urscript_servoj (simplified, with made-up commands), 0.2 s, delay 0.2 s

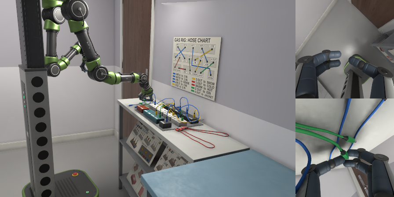R joints -3 15 72 -3 -51 -110, 651 -112 879, 24 58 -78, -63 70 33, 0, tips 0 -8 126, 12 13 132, -12 3 127. L joints 26 -14 141 27 -109 100, 359 340 1058, 11 33 -94, 48 -84 -24, 16, tips 0 17 130, 12 -16 131, -12 -16 130. Torso joints 744. Base. Camera -364 -1547 1334, 57 78 -24, 81 -58 3
right: servoj([-0.0587, 0.2579, 1.2581, -0.0481, -0.8878, -1.9166])
right: rq_move(255)
right: set_thumb([0.000, -0.008, 0.126])
right: set_index([0.012, 0.013, 0.132])
right: set_middle([-0.012, 0.003, 0.127])
left: servoj([0.4500, -0.2489, 2.4528, 0.4738, -1.9094, 1.7487])
left: rq_move(223)
left: set_thumb([0.000, 0.017, 0.130])
left: set_index([0.012, -0.016, 0.131])
left: set_middle([-0.012, -0.016, 0.130])
set_torso([0.744])
set_base([0.000, 0.000, 0.0000])

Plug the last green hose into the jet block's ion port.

right: servoj([-0.0855, 0.3168, 1.1739, -0.0413, -0.8618, -1.9298])
right: set_thumb([0.000, -0.001, 0.122])
right: set_index([0.012, 0.002, 0.126])
right: set_middle([-0.012, 0.002, 0.126])
left: rq_move(222)
left: set_thumb([0.000, 0.018, 0.130])
left: set_middle([-0.012, -0.015, 0.131])
set_base([-0.008, 0.008, -0.0329])
